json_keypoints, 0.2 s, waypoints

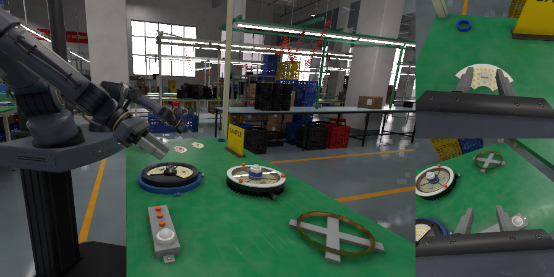R 517 -286 203, 80 12 -59, 14 -99 0, 44. L 388 552 64, 71 36 -61, 45 -89 0, 44. Base. Camera 755 -866 385, -19 96 -22, 98 20 3
{"right": {"points": [420.8, -300.2, 274.0, 512.1, -254.7, 203.2, 521.1, -317.9, 203.0]}, "left": {"points": [302.9, 509.2, 137.5, 402.1, 523.3, 64.3, 373.4, 580.4, 64.3]}, "base": [0.0, 0.0, 0.000]}

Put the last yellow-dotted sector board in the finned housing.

{"right": {"points": [420.9, -300.2, 274.0, 512.2, -254.7, 203.2, 521.3, -317.9, 203.0]}, "left": {"points": [308.9, 512.3, 129.4, 406.8, 527.6, 55.6, 380.8, 580.4, 55.6]}, "base": [0.0, 0.1, 0.000]}
